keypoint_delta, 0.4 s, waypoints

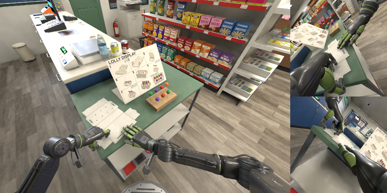R -54 651 263, -29 93 23, -73 -37 57, 30, tips 55 104 75, 27 144 97, 4 154 102, -18 144 98, -40 123 85. L -224 601 252, 9 99 11, -62 15 -77, 29, tips 16 -16 107, 16 -77 108, 6 -43 75, -10 -40 66, -22 -39 60. Base. Camera 1382, 0 72 70, 100 0 0

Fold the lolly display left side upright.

R495521504512499488532519473t501500500i500491509m502476520r502490510l499500500 L501493503504500504498501497t500497499i500500500m500500500r500500499l500500500 B500500500
